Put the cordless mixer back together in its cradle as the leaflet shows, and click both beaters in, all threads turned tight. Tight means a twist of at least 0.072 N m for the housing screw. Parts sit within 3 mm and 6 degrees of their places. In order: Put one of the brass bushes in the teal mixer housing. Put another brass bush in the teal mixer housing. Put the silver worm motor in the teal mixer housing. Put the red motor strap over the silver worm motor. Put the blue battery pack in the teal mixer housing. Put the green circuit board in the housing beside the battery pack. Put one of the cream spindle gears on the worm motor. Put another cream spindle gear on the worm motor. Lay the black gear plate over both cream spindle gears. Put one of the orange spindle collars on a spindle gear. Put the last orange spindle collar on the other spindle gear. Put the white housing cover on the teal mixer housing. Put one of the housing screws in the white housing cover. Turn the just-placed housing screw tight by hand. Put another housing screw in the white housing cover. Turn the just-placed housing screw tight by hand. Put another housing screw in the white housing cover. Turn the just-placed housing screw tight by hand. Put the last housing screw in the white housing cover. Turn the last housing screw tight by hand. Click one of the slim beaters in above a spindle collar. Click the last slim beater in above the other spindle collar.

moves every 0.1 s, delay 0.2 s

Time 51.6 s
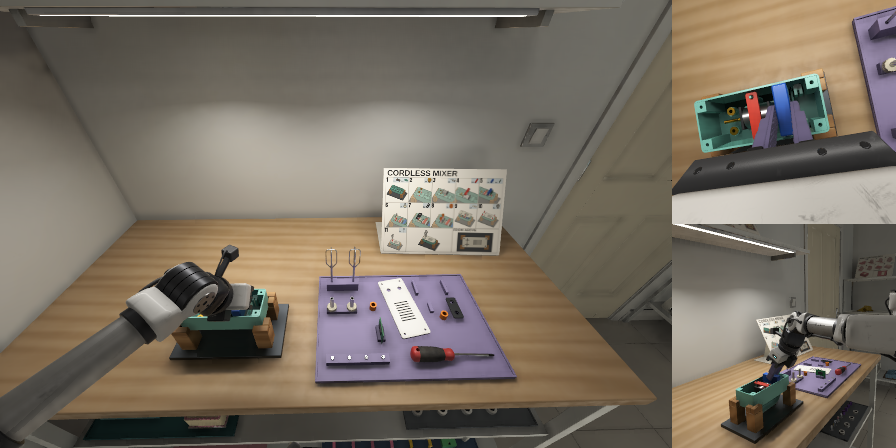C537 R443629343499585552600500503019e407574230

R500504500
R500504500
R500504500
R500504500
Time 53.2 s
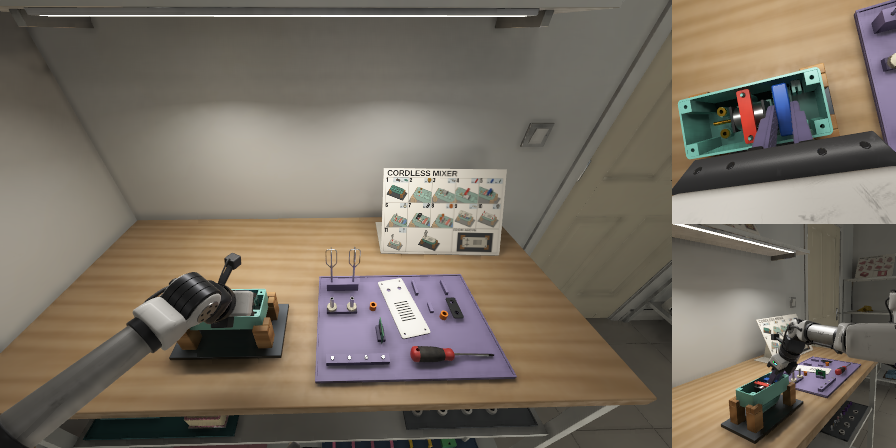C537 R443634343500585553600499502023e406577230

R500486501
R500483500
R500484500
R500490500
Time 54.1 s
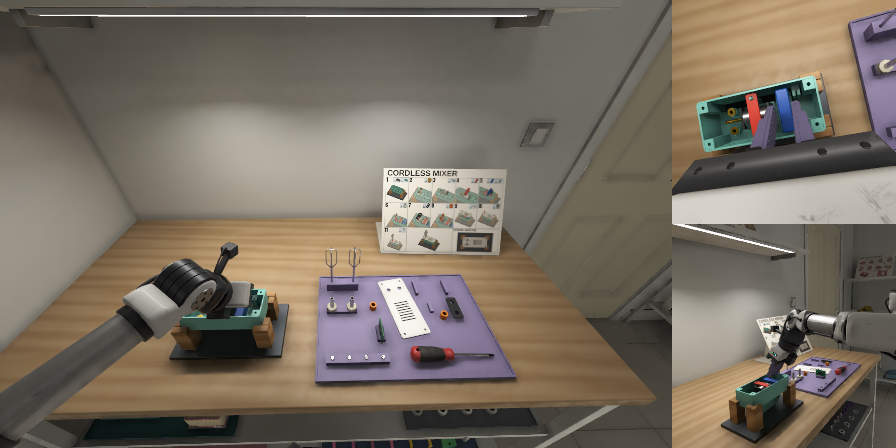C537 R443627343500585552600499502022e407573230

R540494498495500500500
R554500498492500500500
R563504498489500500500
R565507497487500500500
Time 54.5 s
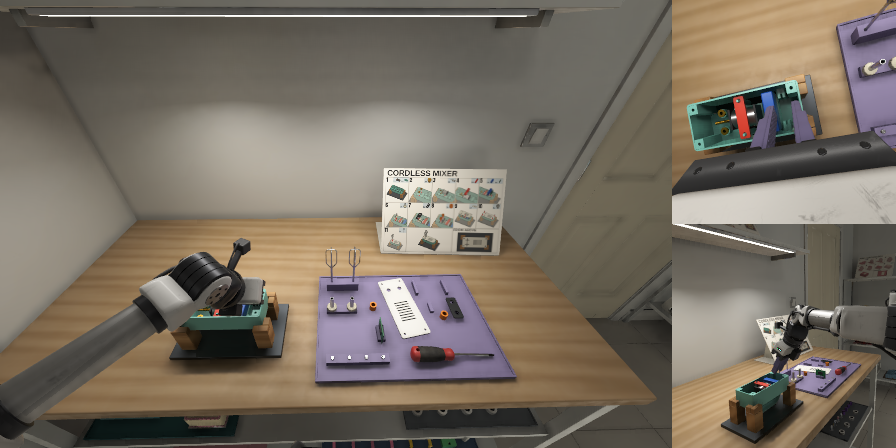C537 R452624343500587549600499502020e406570236

R565508496486500500500
R565509497486500500500
R566510497486500500500
R565511497486500499500
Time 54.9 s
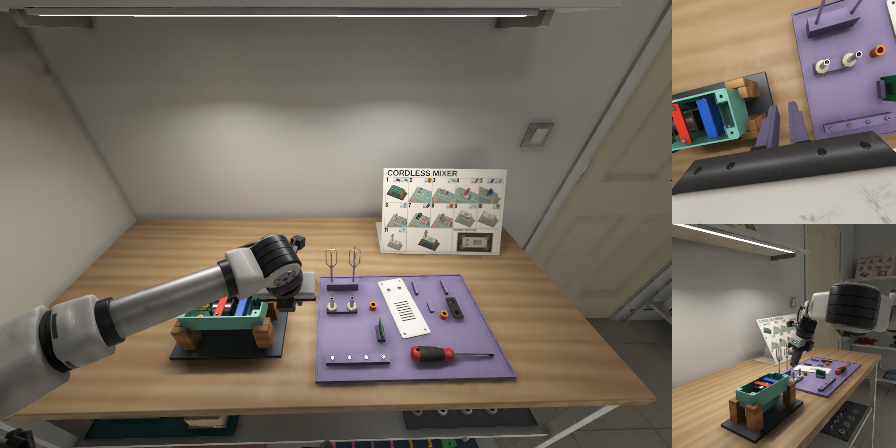C537 R482627342499595531600500503014e412561274

R565512496487500499500
R563515496488500500500
R558521497489500500500
R550525497491500499500
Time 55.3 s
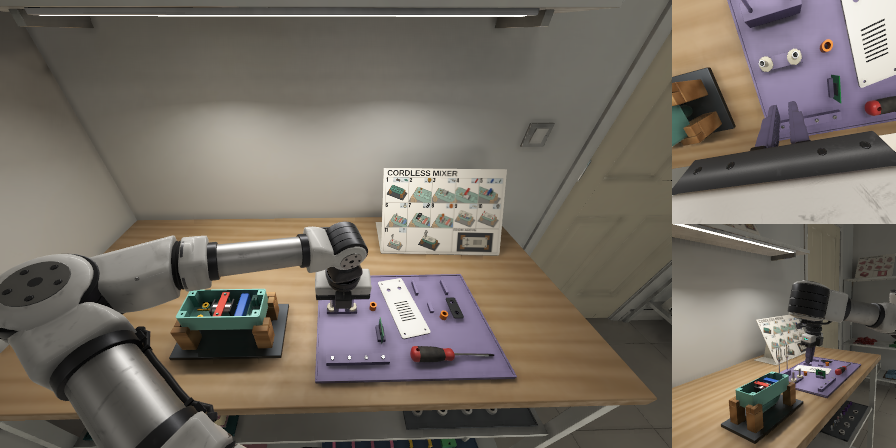C537 R509632340500599511600500503014e429561304

R534524498494500499500
R517520499497500499500
R506511500
R501504500
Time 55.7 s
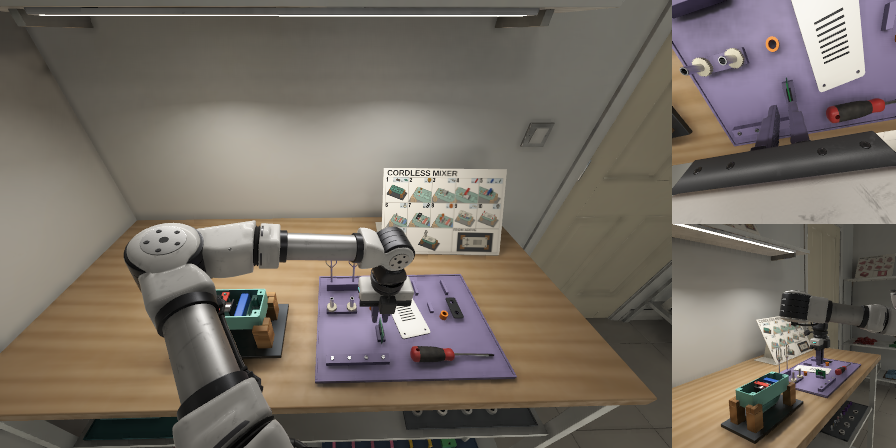C537 R527642339499600499600501503014e442567317

R500500500500500500500
hold
R500501500
R499507500
R499513500
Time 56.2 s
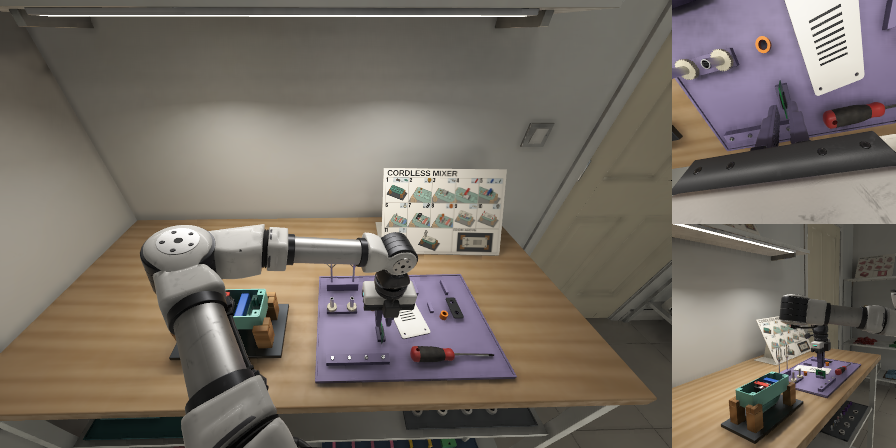C537 R528644339500600499600500503014e442568317

R500513500
R500510500
R500505500
hold
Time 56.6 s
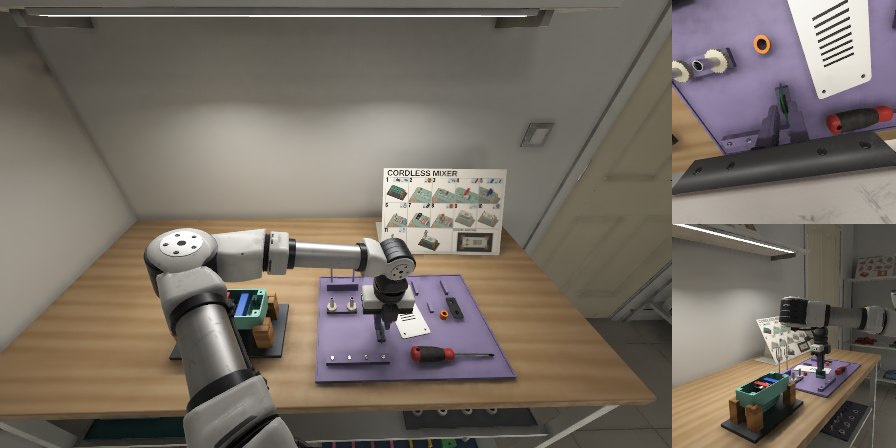C537 R528648339500600499600500503014e443570318

hold
R500500500501500500486
hold
hold
